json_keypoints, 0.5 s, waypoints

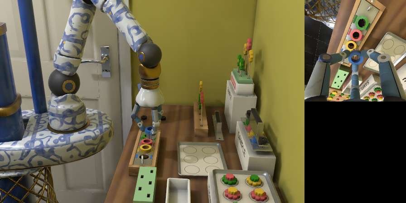R 338 -206 119, 0 2 -100, 94 -35 0, 32, tips 0 -23 146, 21 12 146, -23 13 146. Base. Camera 155 -1160 608, 18 91 -38, 98 -20 0
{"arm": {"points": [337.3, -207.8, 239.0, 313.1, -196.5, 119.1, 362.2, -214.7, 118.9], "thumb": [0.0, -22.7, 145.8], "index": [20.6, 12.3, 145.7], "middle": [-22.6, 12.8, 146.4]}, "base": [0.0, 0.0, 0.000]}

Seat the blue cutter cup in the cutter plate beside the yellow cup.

{"arm": {"points": [309.4, -244.0, 201.1, 291.7, -236.0, 81.2, 327.1, -249.6, 81.1], "thumb": [0.0, -14.9, 142.8], "index": [10.2, 7.8, 141.2], "middle": [-11.3, 6.4, 141.8]}, "base": [0.3, 0.2, 0.000]}
